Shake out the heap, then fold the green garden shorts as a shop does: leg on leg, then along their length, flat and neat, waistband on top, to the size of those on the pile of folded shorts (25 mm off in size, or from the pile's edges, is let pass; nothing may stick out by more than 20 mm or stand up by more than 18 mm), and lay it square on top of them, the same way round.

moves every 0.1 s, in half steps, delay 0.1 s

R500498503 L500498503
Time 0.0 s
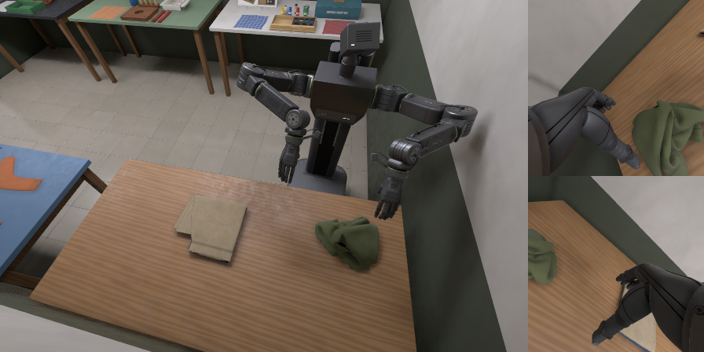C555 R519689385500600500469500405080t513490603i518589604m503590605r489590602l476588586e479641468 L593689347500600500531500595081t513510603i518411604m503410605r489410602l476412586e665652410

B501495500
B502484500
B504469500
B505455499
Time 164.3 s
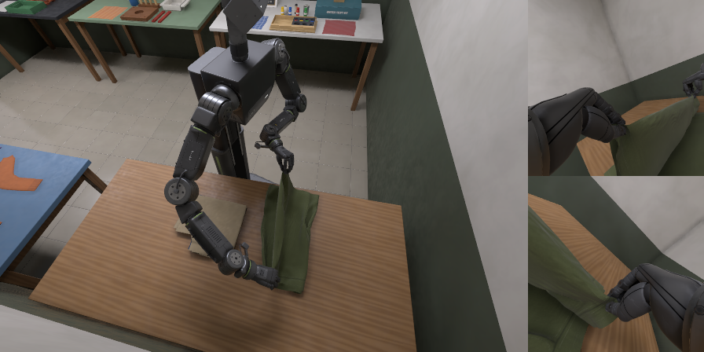C555 R500738296530595492592469477000t512529604i519540605m504540606r489538602l477540592e422674355 L515714401513570430438561549000t512470605i517459605m503460606r489462603l477460592e533707509

R490508506 L478540508511496506500
R488510508500498500500 L475548508511494506500
R488512508 L471550509512494508500
R487512506 L471550509511494509500
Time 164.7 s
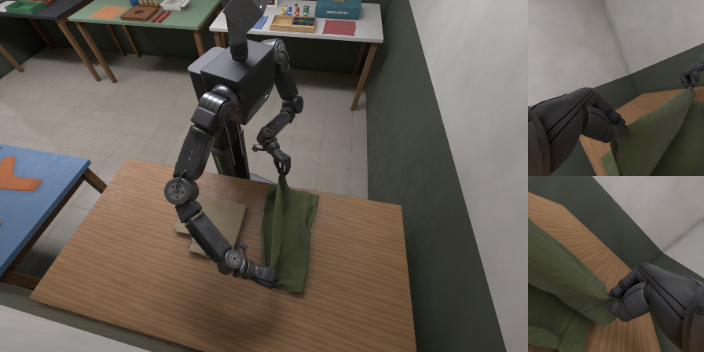C555 R498740297530595493592469477000t512529604i519540605m504540606r489538602l477539592e421675356 L510722402513575435434555551000t512470605i517459605m503460606r489462603l477460592e528709509

R487514506 L470550511512494508500e450516507
R488514508500498500500 L470552511512494508500
R488514508 L467550511512496508500
R487516506500498500500 L468550509512496508500
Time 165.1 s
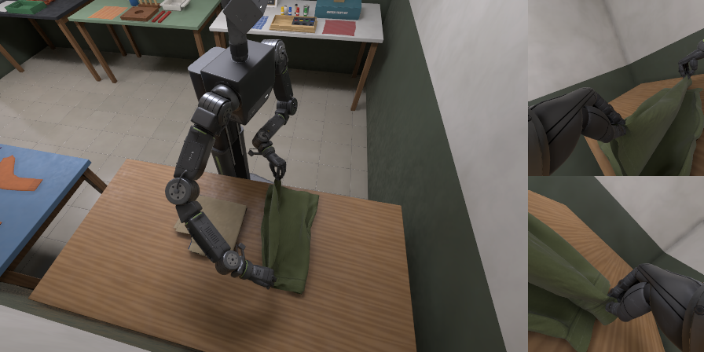C555 R496743298530595493592469478000t512529604i519540605m504540606r489538602l477539592e421677357 L506730404511579440430549552000t512470605i517459605m503460606r489462603l477460592e522711509

R488516505 L468546509512498508500
R491514505500498500500 L473540508511498506500
R493510504 L478528508508498503500
R495506504 L486518505505498503500
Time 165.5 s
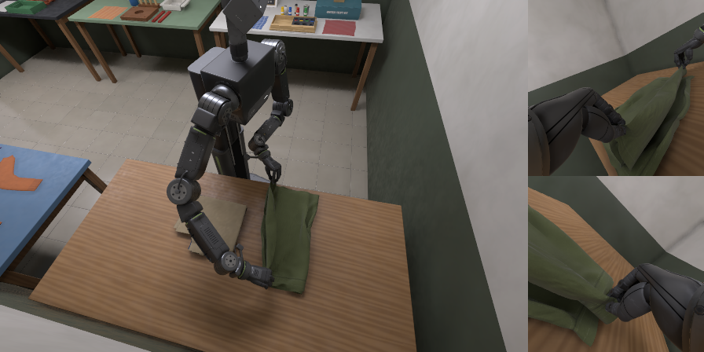C555 R495746298530595493593469479000t512529604i519540605m504540606r489538602l477540592e421679358 L501738405509583446427543554000t512470605i517459605m503460606r489462603l477460592e516712509

R497502503 L491508505
L497504503501500502500
hold
hold
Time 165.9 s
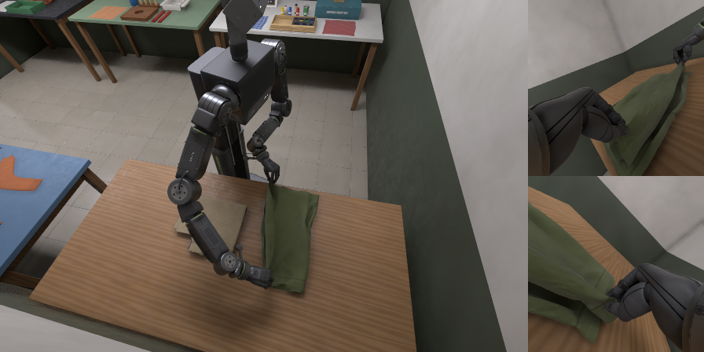C555 R494747298530595493593469479000t512529604i519540605m504540606r489538602l477540592e422679359 L499740405508585447427541554000t512470605i517459605m503460606r489462603l477460592e514713509

hold
R501496502 L504494502
R506492500 L508488501499500498500
R514488498 L521478497497502497500
R521482497 L533468495493502495500
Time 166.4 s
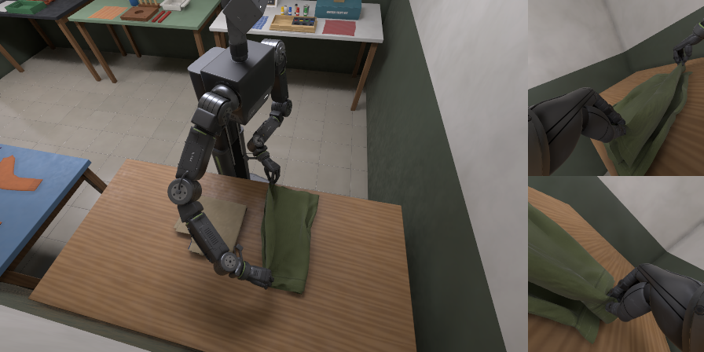C555 R494746298530595493593469479000t512529604i519540605m504540606r489538602l477539592e422679358 L500739405508585447427541554000t512470605i517459605m503460606r489462603l477460592e515713509

R530480495500502500500 L546458492492502494500e538492498
R534476494 L555450489490502495500e546490497
R539474493 L559446488490502495500e547488496
R539472493500502500500 L559446488489502494500e544488499
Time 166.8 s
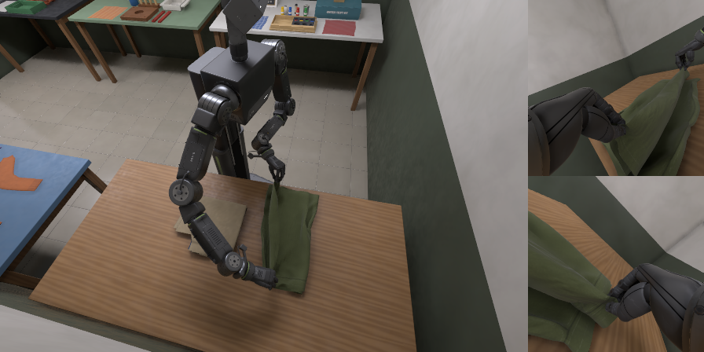C555 R500743297530595493593469478000t512529604i519540605m504540606r489538602l477539592e425678356 L508732403510582443429546553000t512470605i517459605m503460606r489462603l477460592e522711509

R536472492 L559446488491502492500e543486497
R536470492 L559446488491502492500e543486497
R536470492499502498500 L559446488491502492500e543484497
R537470494 L562446489489502494500e543482497
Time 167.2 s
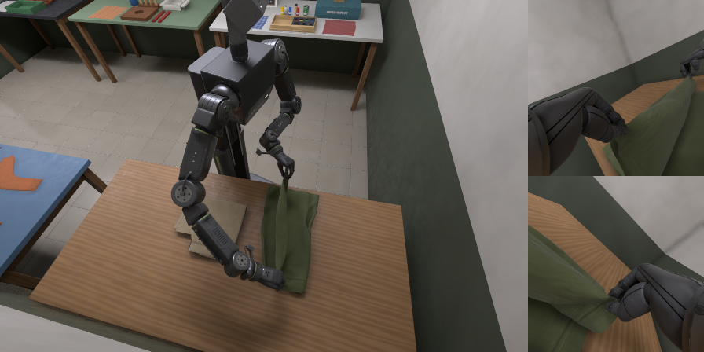C555 R505739295530595493592469477000t512529604i519540605m504540606r489538602l477539592e427676354 L517724401512579439431550552000t512470605i517459605m503460606r489462603l477460592e528709508

R537470494499502498500 L559446488489502494500e543482497
R536470492 L559446488491502492500e543480494
R536470492500502500500 L559446488491502492500
R536470492 L558444487491502492500
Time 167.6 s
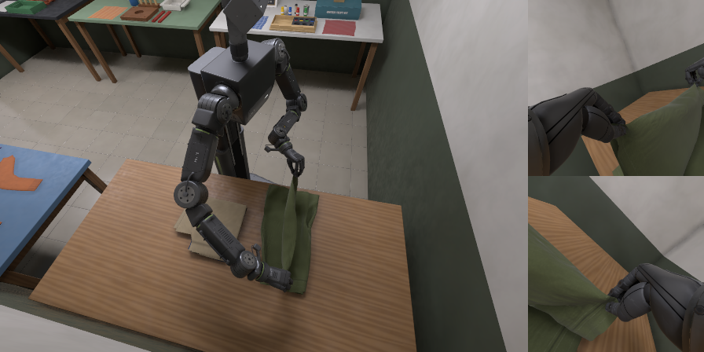C555 R512735294530595492592469477000t512529604i519540605m504540606r489538602l477540592e431675352 L528715398514575435434556550000t512470605i517459605m503460606r489462603l477460592e535706508

R536470492 L558446487491502492500
R536470492 L559446488491502492500
R534470494 L559446488491500492500e542474493
R537468494 L560446487491500492500
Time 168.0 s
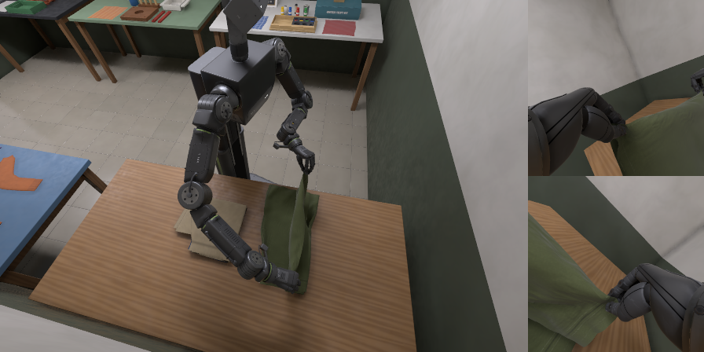C555 R518730292530595492592469476000t512529604i519540605m504540606r489538602l477540592e435673350 L538706395517571431437561548000t512470605i517459605m503460606r489462603l477460592e542703507

R537468494 L560448487491500492500
R537468494 L562450489492502491500
R534470494 L559456488493502492500
R533474495 L553462491495500494500
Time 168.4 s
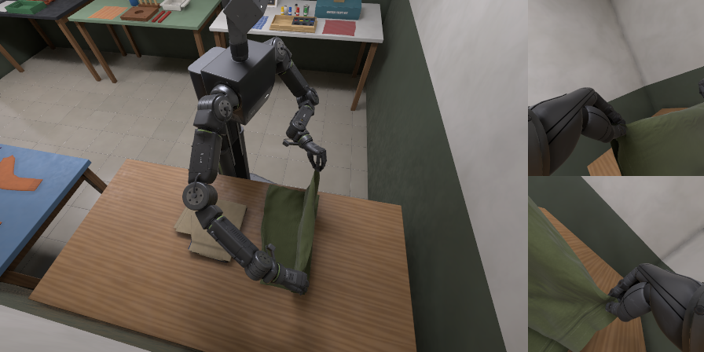C555 R525725290530595492592469476000t512529604i519540605m504540606r489538602l477540592e440672348 L548697392519566428440566545000t512470605i517459605m503460606r489462603l477460592e548698506

R526480496 L540472494496500495500
R516486497 L526480496e519484494
L513490499497500497500
hold
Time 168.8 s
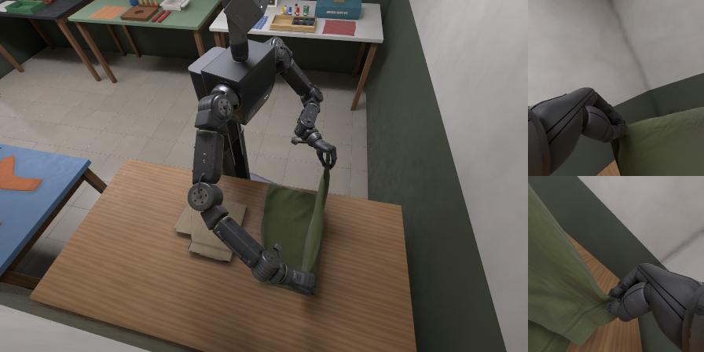C555 R530722289530595492592469476000t512529604i519540605m504540606r489538602l477540592e444671347 L557692390521564426442569543000t512470605i517459605m503460606r489462603l477460592e553694505

R500496503
hold
hold
hold
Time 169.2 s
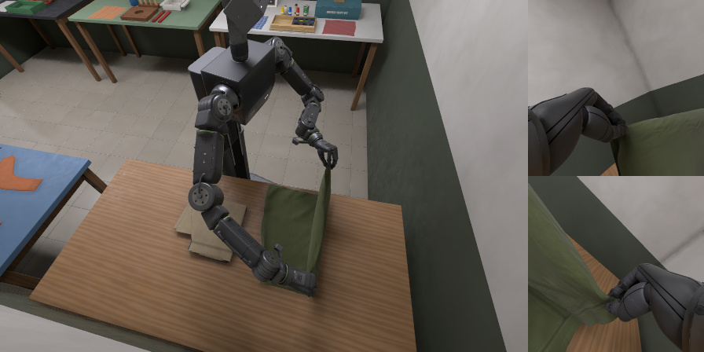C555 R530722289530595492592469476000t512529604i519540605m504540606r489538602l477540592e444671347 L557692390522563426443570543000t512470605i517459605m503460606r489462603l477460592e553694505

hold
hold
hold
hold
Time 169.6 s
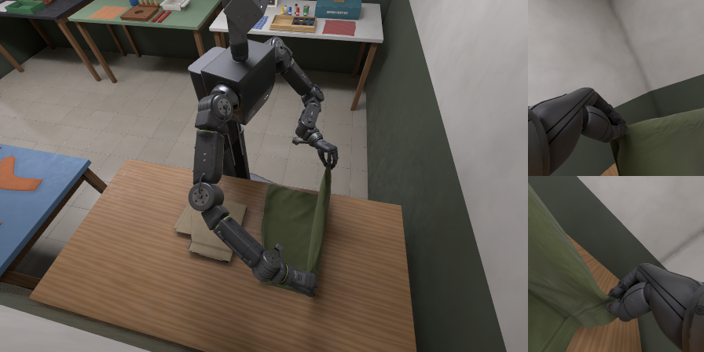C555 R530722289530595492592469476000t512529604i519540605m504540606r489538602l477540592e444671347 L557692390522563426443570543000t512470605i517459605m503460606r489462603l477460592e553694505

hold
hold
hold
hold
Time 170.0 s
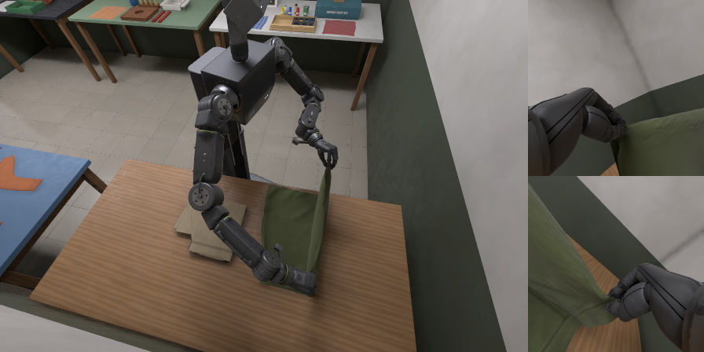C555 R530722288530595492592469476000t512529604i519540605m504540606r489538602l477539592e444671347 L557692390522563426443570543000t512470605i517459605m503460606r489462603l477460592e553694505

hold
hold
hold
hold
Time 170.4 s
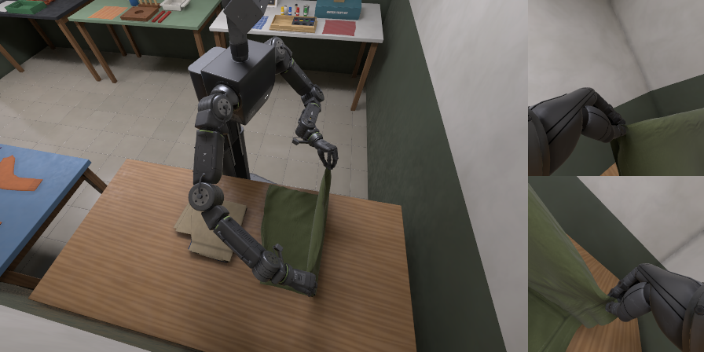C555 R530722288530595492592469476000t512529604i519540605m504540606r489538602l477539592e444671347 L557692390522563426443570543000t512470605i517459605m503460606r489462603l477460592e553694505

hold
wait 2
R498500504 L497500505
R497502505498500501500 L492506507501500502500
R494508505 L485516510503500503500
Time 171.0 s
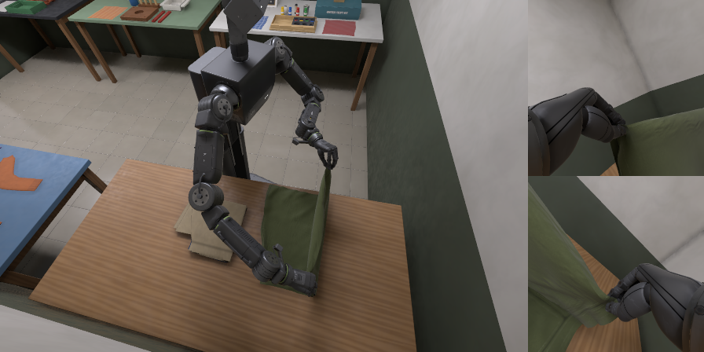C555 R530722289530595492592469476000t512529604i519540605m504540606r489538602l477540592e444672347 L557692390522563426443570543000t512470605i517459605m503460606r489462603l477460592e553695506

R490512506 L478524511501500504500
R484518506 L469528514504500505500
R478522508 L461532513505498506500
R474526510 L457532514508498506500
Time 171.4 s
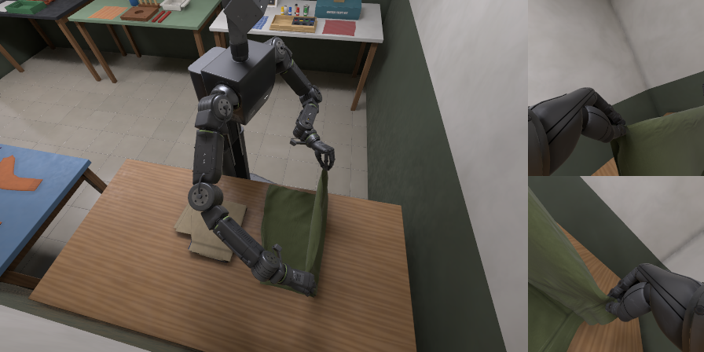C555 R528725289530595492592469476000t512529604i519540605m504540606r489538602l477539592e443673348 L553696392520565427441568544000t512470605i517459605m503460606r489462603l477460592e550697507

R472524511e484504503 L454534514507498508500e479516500
R472524511 L457534514505500506500
R475522511 L458538513505500506500
R477520510 L461538513507500505500
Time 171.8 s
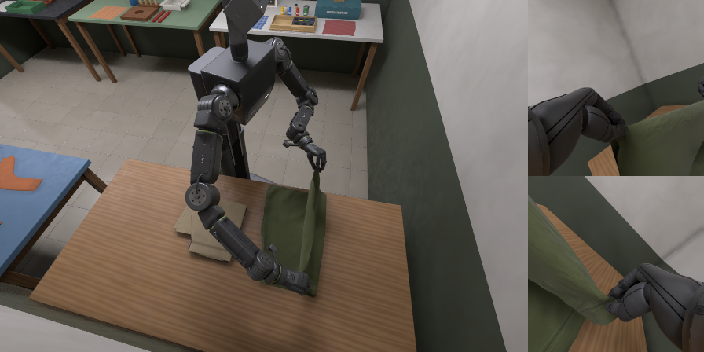C555 R524729290530595492592469476000t512529604i519540605m504540606r489538602l477540592e440673349 L546701393518568429438564546000t512470605i517459605m503460606r489462603l477460592e547699507

R477520510 L461540513507498505500
R477520510 L461540513505498506500
R478520508 L461542513505500506500
R480518507 L465540512504500505500
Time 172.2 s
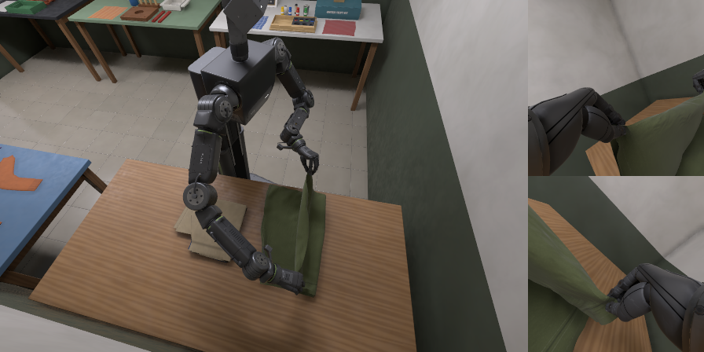C555 R521733291530595492592469476000t512529604i519540605m504540606r489538602l477540592e438675350 L540708395517571432436560547000t512470605i517459605m503460606r489462603l477460592e542703508

R484514506 L471536509504500505500e483510502
R487510506 L478528508e489506499
L485518508503500503500
hold
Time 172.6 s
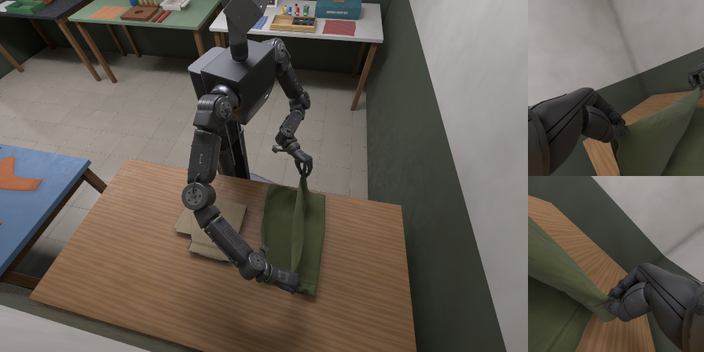C555 R518736292530595492592469476000t512529604i519540605m504540606r489538602l477540592e436676351 L535715396515573434434558549000t512470605i517459605m503460606r489462603l477460592e538705508

R498498504
hold
hold
hold
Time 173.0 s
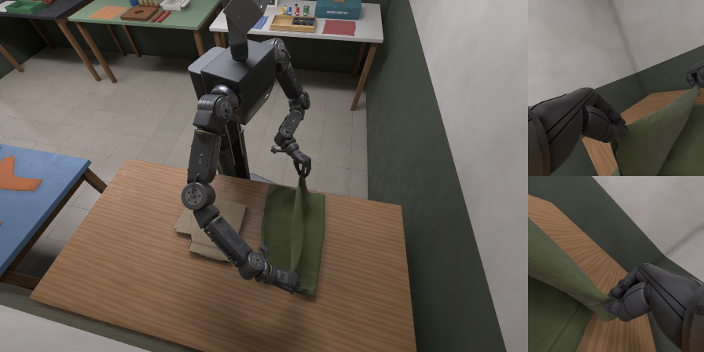C555 R517736292530595492592469476000t512529604i519540605m504540606r489538602l477539592e436676351 L534716397514574434434557549000t512470605i517459605m503460606r489462603l477460592e538705509

hold
R495500504 L495502504
R491502505 L491506505
R484506509 L482516507501498502500
R477510510500500497500 L475524508503498500500
R469514514499498496500 L468532512504498502500
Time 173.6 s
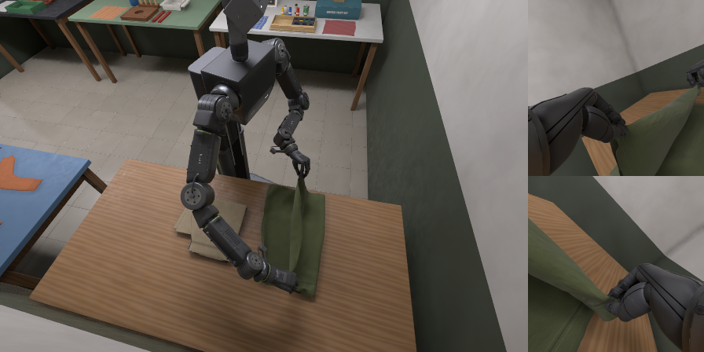C555 R515737293530595492592469476000t512529604i519540605m504540606r489538602l477540592e434677352 L531719397515575435433556549000t512470605i517459605m503460606r489462603l477460592e536706509

R465518515499498496500 L462536514504500502500
R463520516499498496500 L458540516504500505500
R465520515499498496500 L458540516505500503500
R465520515499498496500 L458542516505498503500e473510502
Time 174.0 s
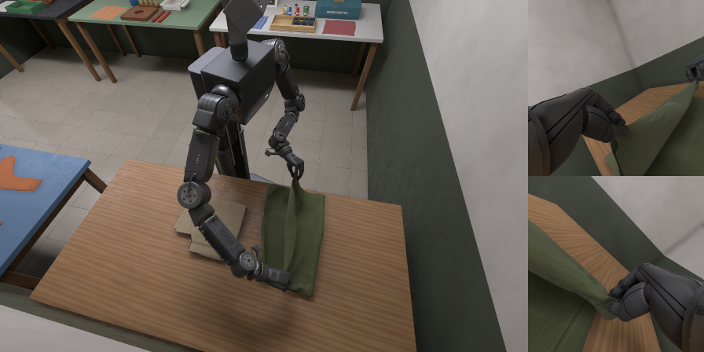C555 R509741295533594492591466478000t512529604i519540605m504540606r489538602l477540592e431679355 L525725399514576437432554550000t512470605i517459605m503460606r489462603l477460592e531708510

R467520513499498496500 L461540516e474510501
R468520515499498496500 L459542517504498502500e474510501
R469518514500498494500 L461540516505498503500
R469516514500498494500 L458540516
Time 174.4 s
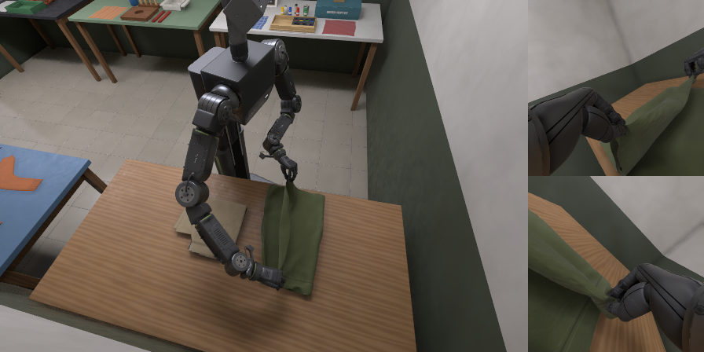C555 R504745297535593492591464479000t512529604i519540605m504540606r489538602l477540592e428682358 L518733402514578439431551551000t512470605i517459605m503460606r489462603l477460592e526710511

R471518512499498493500 L458540516504498502500
R471518512 L459542517504496502500
R474518512498500494500 L459540517504496502500
R474518512498500494500 L459540517504496502500
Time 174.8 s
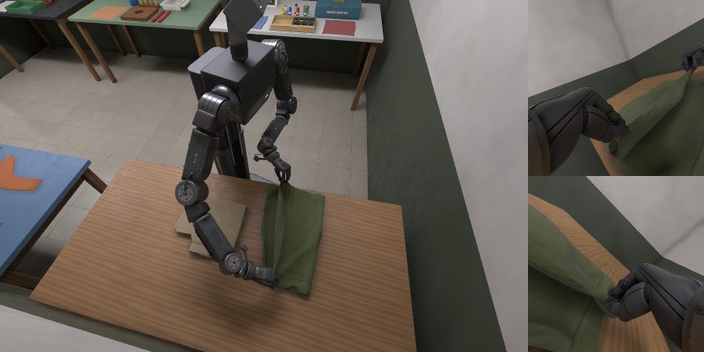C555 R499748299539592491590461480000t512529604i519540605m504540606r489538602l477540592e426685361 L511740404514580442430549551000t512470605i517459605m503460606r489462603l477460592e520711511

R475516514498500494500 L459540517504496502500
R476514513499500496500 L462538517504496502500
R481512511499500496500 L466534516503496500500
R487508509 L474524512e485502495
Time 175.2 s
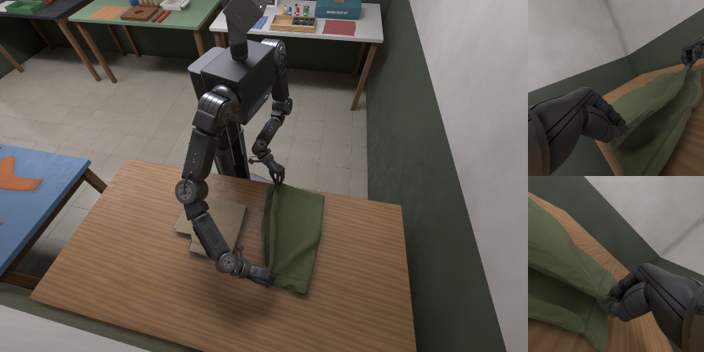C555 R496751300541591491588458480000t512529604i519540605m504540606r489538602l477539592e425688364 L505747407515581444428548550000t512470605i517459605m503460606r489462603l477460592e514713511

R491506508500500497500 L484516509501498502500
R495502504 L491508505
hold
hold
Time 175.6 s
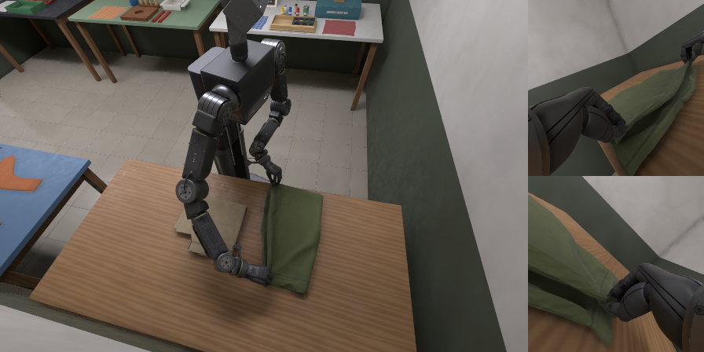C555 R495752301543590491588456480000t512529604i519540605m504540606r489538602l477539592e425688365 L503749407515582444427547550000t512470605i517459605m503460606r489462603l477460592e513713511

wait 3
R497498503 L498500504
R494498502499500498500 L495502504502498499500
R491502502 L488506505
R488504505497500497500 L483510505503496497500
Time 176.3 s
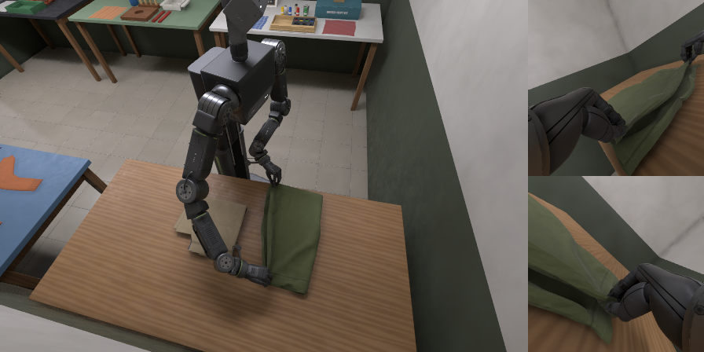C555 R494752301543590490588456480000t512529604i519540605m504540606r489538602l477540592e425689365 L502749408515582445427547550000t512470605i517459605m503460606r489462603l477460592e513713511

R487506503499500496500 L479512503503494497500
R486506505499500496500 L479514503503494497500
R484506503499500496500 L477516504503492497500
R484506503498500494500 L477516504505492496500e460502490
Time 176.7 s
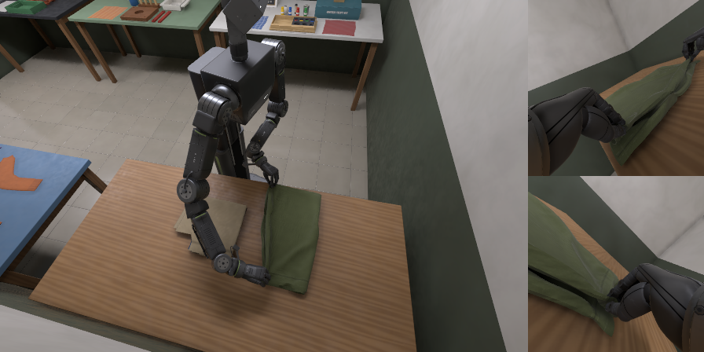C555 R492753301545589490587454481000t512529604i519540605m504540606r489538602l477540592e425690367 L499752408518583447426547548000t512470605i517459605m503460606r489462603l477460592e508713509

R484506503498500494500 L477516504506490495500e451502490
R486508505498500494500 L479514503509488495500e445500489
R487506503499500496500 L483510502507490496500e452500491
R491504502499500496500 L489508502506492498500e461500495
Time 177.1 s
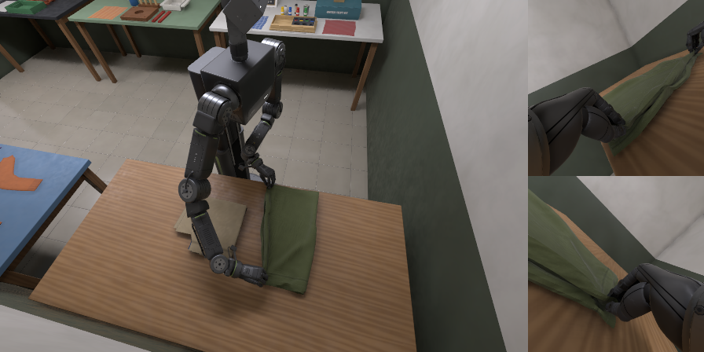C555 R490755301548587489585451481000t512529604i519540605m504540606r489538602l477540592e426691368 L495754408524584452424547545000t512470605i517459605m503459606r489462603l477460592e500713507

hold
L497500503502498499500
hold
hold
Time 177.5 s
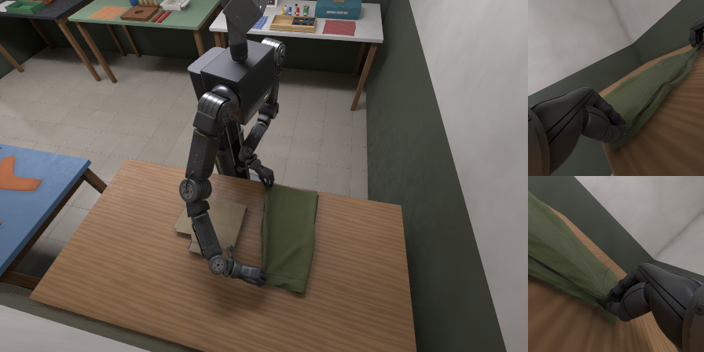C555 R489755301549586489584450481000t512529604i519540605m504540606r489538602l477540592e426692368 L495755408525585454424547545000t512470605i517459605m503459606r489462603l477460592e497714507

L500500503
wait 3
L500500503
hold
hold
Rt502518494i497491496m500495497r500502501l499502500 Lt502491497i500505498m500502498r500498500l499498500
R498496504t501506498i499503500m499507500r499511501l496510501 L500498503t501501499i501493501m500492500r499490501l496490501
R498494504t500491500i500517501m499517500r499519502l498522501 L500496503t501512500i500482501m500483500r500480500l498480501
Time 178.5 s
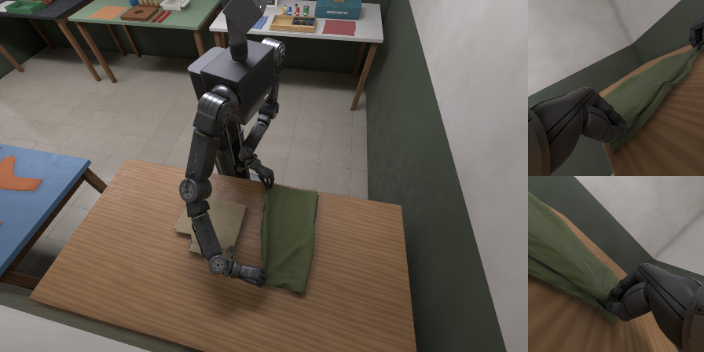C555 R489755301549586489584450481000t512530604i517542605m504542606r489542603l476543592e426692368 L495755408525585454424547545000t512470605i518459605m503457606r489459603l476457592e497714507

R500492503t501485501i500522500m499519500r500524501l500521500 L500494503t501515500i500478500m500481500r500478500l500479500
R500490503t500484501i499520499m500514499r501515499l503514499 L498494501i500483499m500487499l502488499
R498490501t500492500i499510499m500509499l502507499 L498492501i500491499m500492499r501492499l501493499
R494492502i500503500 L496492501l502496499
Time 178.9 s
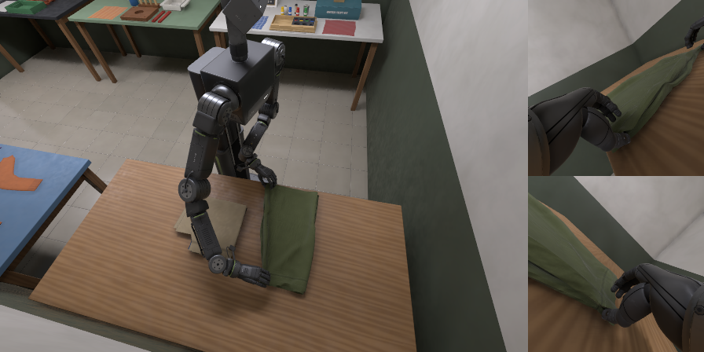C555 R489754301549586489584450481034t512515604i517564605m504561605r489563603l477564592e425692368 L495754408525585454424547545034t513484605i518437606m503439605r489437603l476437592e497714507

R493492504e490490495 L493492504e483498505
R488492505i500499500 L488492505e475496508
R484490506i500499500 L484492506e471496509
R482486507 L481486506e475498508
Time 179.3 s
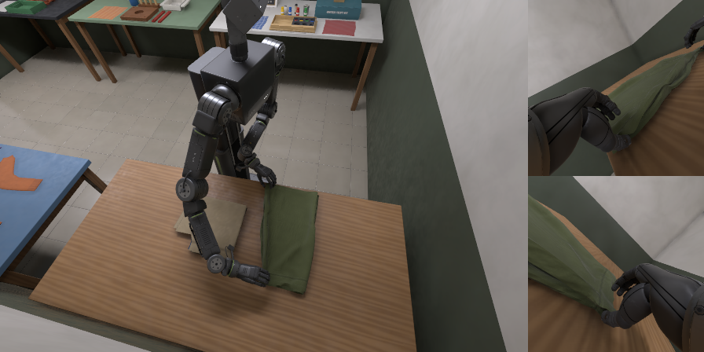C555 R487753302549586489584450481036t513515604i518564605m504563605r489564602l477565592e423690368 L493753409525585454424547545036t513485605i518436605m503436605r489436602l477434592e494713508

R480478507 L480480507
R478466506 L478468508
R477454507 L477456507e471494512
R480442507 L480444507e459492517
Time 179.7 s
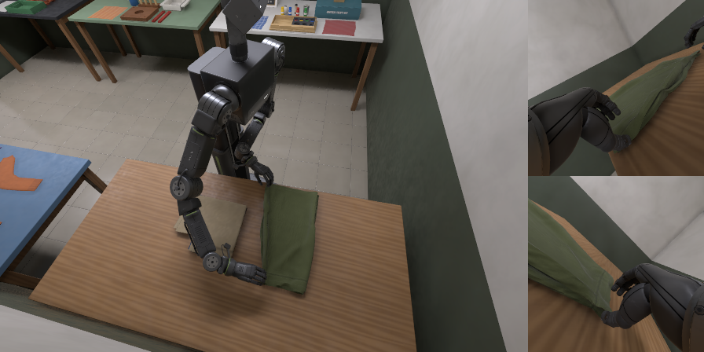C555 R484748302549587489584450481036t513515604i518563605m504563605r489564602l477565592e417687369 L490749410525585454424547545036t513485605i518436605m503436605r489436602l477434592e490713510

R484436509 L484438506e461492516
R490450506 L491452505
hold
hold
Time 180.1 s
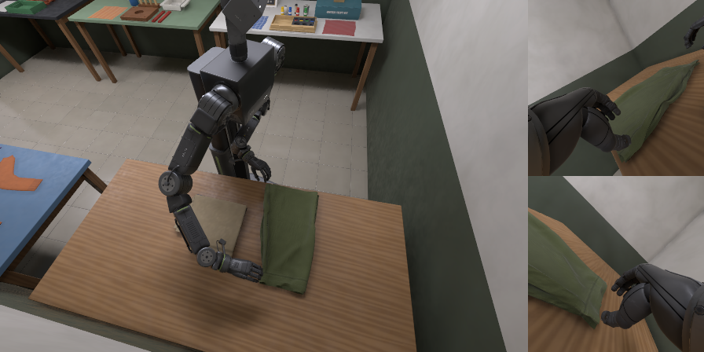C555 R481740303549587488584450481036t513515604i518563605m504563605r489564602l477565592e410683369 L487741410525585454424547545036t513485605i518436605m503436605r489436602l477434592e486712512

hold
hold
hold
hold
hold
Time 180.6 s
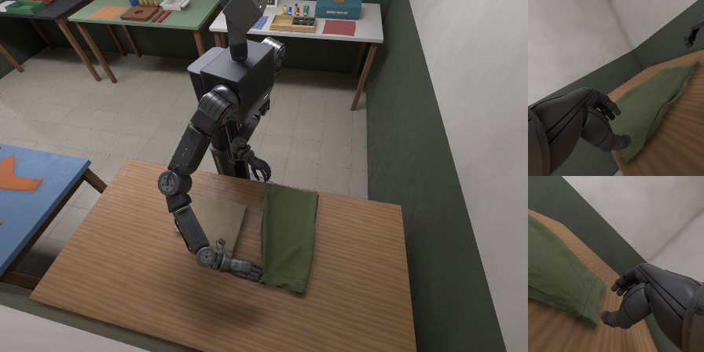C555 R481740303549586489584450481036t513515604i518563605m504563605r489564602l477565592e410682369 L487740410525585454424547545036t513485605i518436605m503436605r489436602l477434592e486712513

Re509516508
Re517532520
R501498502e525544529
Re531548529
R503496503t500494500i500506500m500506500r500506500l500505500e527540524 L507496502t500505500i500495500m500495500r500495500l500496500
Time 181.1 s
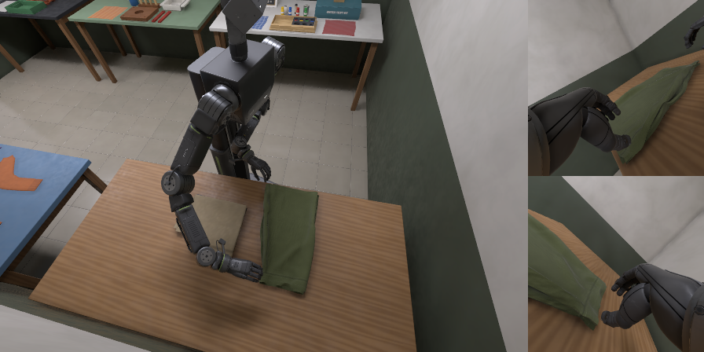C555 R481740303549586489584450481036t513515604i518563605m504563605r489564602l477565592e413688373 L487740410525585454424547545036t513485605i518436605m503436605r489436602l477434592e486711513

R508492506501500502500t500489500i500512500m500512500r500512500l501509500e513524518 L517494501t500511500i500489500m500489500r500489500l500492500
R519484515501502504500t500486500i500514500m500514500r500514500l501511499e495504510 L538486504500502500500t500514500i500486500m500486500r500486500l500489499
R534474524501504507500 L568480507
R546464534502506509500t500495500l500505498 L594470511500504500500
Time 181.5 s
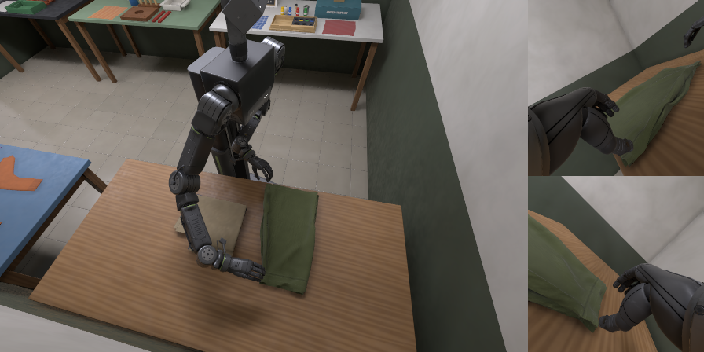C555 R483739304548587489585450481057t512505604i518575605m504574605r489575603l477575592e414691376 L490739410525585454424547545056t513495605i518426606m503426605r489426602l477426592e487712513

R559454544504506510500 L615464513500504500500l500497499
R566450551504506510500l499503499 L625460515500504500500e576504526
R570450559503506513500 L629458517500504500500e583502525
R571452563503508513500 L626456520500504497500e586498526
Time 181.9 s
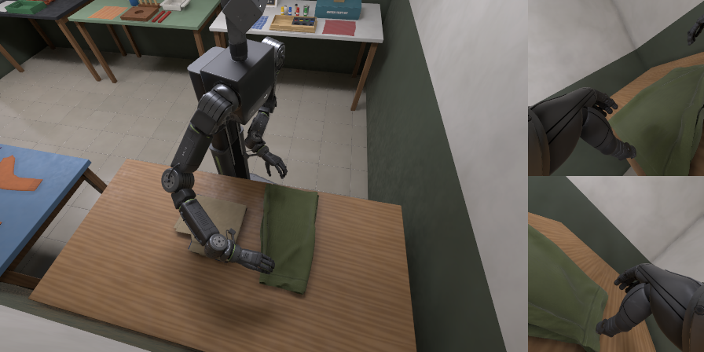C555 R493731311541590489587457476066t512500604i518579605m504579605r489579602l477579590e407684373 L510733412524585453425547547066t513500605i518421605m503421605r489421602l477420590e501713519

R574452566505508512500 L622456521500504497500e586492526
R574452573505506509500 L617456525502504499500
R577452576505504506500 L613458529503504500500
R576452577507504505500 L609458530504502502500
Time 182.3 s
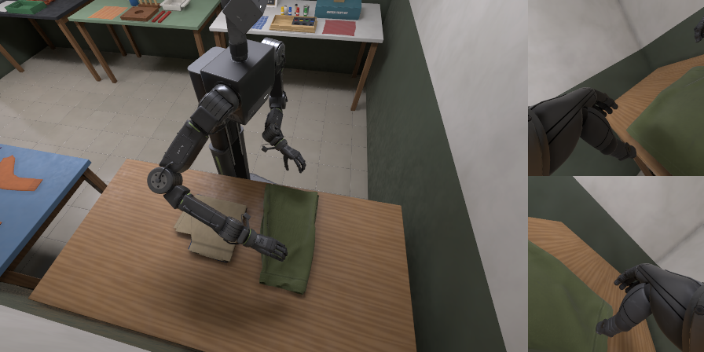C555 R503725320534593489589464472066t512500604i518579605m504579605r489579602l477580590e405672365 L528727415523585453427547549066t513500605i518421605m503421605r489421602l477420590e512711522

R574452576507504505500 L604456531507502505500
R574456579508502503500 L603456532510500505500e585470516
R575458583507502502500 L601456534512500505500
R578458589508500501500 L600456535512500505500
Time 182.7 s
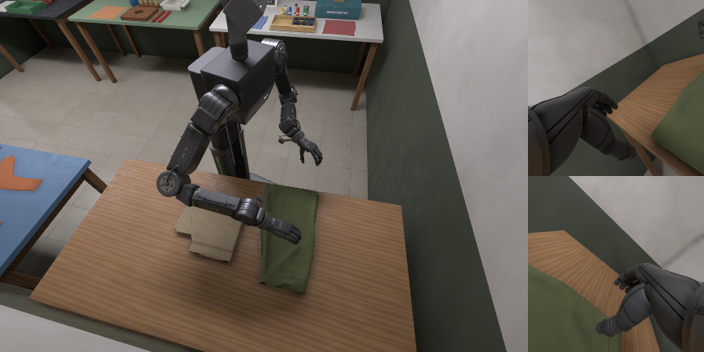C555 R518717335531595493590468469066t512500604i518579605m504579605r489579602l477580590e413684368 L549719421520588457426542553066t513500605i518421605m503421605r489421602l477420590e529706527

R579458593508500501500 L595456536511500506500
R580458598508500501500 L592454539511500506500
R581460602508500501500 L589454541511498506500
R584460605508500501500 L588454543512500505500
